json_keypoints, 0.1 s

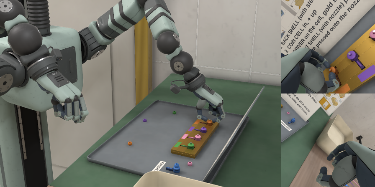R 455 -308 175, 1 1 -100, 100 0 1, 10, tips 14 23 90, 14 56 92, 6 36 62, -8 34 55. L 587 152 23, 0 0 -100, -97 -24 0, 7, tips 14 -25 90, 15 -51 91, 5 -37 55, -8 -35 49. Base. Camera 1019 -879 549, -52 78 -36, 84 55 -1
{"right": {"points": [453.9, -308.7, 294.8, 439.8, -307.7, 174.7, 470.1, -307.7, 174.9], "thumb": [14.4, 23.1, 90.4], "index": [14.4, 55.6, 91.5], "middle": [5.7, 36.3, 62.0], "ring": [-8.4, 33.8, 55.5]}, "left": {"points": [586.8, 151.3, 142.8, 574.1, 148.5, 22.8, 599.9, 154.7, 22.8], "thumb": [14.5, -24.9, 90.5], "index": [15.4, -50.7, 91.4], "middle": [5.2, -37.3, 54.7], "ring": [-8.3, -35.0, 49.1]}, "base": [0.0, 0.0, 0.000]}

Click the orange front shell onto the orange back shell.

{"right": {"points": [453.8, -308.7, 294.8, 439.7, -307.7, 174.7, 470.2, -307.7, 174.9], "thumb": [14.5, 23.1, 90.4], "index": [14.3, 55.6, 91.5], "middle": [5.7, 36.4, 61.4], "ring": [-8.4, 33.8, 55.1]}, "left": {"points": [586.6, 151.0, 144.0, 571.3, 147.5, 24.0, 602.3, 155.2, 24.1], "thumb": [14.5, -21.3, 90.5], "index": [14.3, -55.7, 91.4], "middle": [5.2, -36.8, 58.7], "ring": [-8.3, -34.0, 52.6]}, "base": [-0.1, 0.0, 0.000]}
